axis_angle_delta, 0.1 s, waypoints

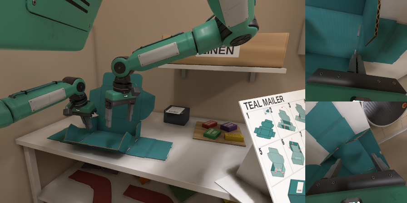R 496 -95 122, 5 12 -99, -75 66 4, 88. L 621 70 46, 30 -12 -95, 33 94 -2, 3. Base. Camera -163 -215 377, 97 -1 -26, -1 -100 2

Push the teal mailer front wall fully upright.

right position: -2.5 -2.8 -0.9; rotation: 0.01 -0.13 0.99 18.7; gripper: 8.5
left position: -0.1 0.0 -0.6; rotation: -0.26 0.96 -0.09 0.9; gripper: 0.5
base: 0.0 0.0 0.0
